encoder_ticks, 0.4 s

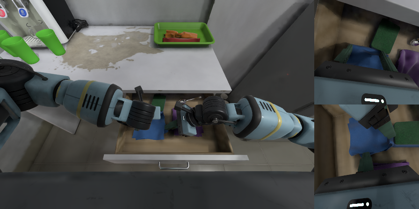R joints 92 46 -81 122 -107 50 -21, 416 -48 24, 2 65 -76, 100 0 3, 0. L joints 120 20 -108 118 -137 82 108, 488 42 34, 52 -1 -86, 0 -100 2, 80. Torso joints 238. Base. Head 0 57. Camera 233 0 495, 54 0 -84, 0 -100 0
3095,2571,1129,3433,826,2613,1810,0,3415,2277,816,3396,491,2986,3277,80,238,0,0,2048,2047,2701

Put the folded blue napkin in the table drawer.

3092,2571,1128,3433,822,2611,1810,0,3408,2269,809,3381,496,2985,3269,80,238,0,0,2048,2045,2699
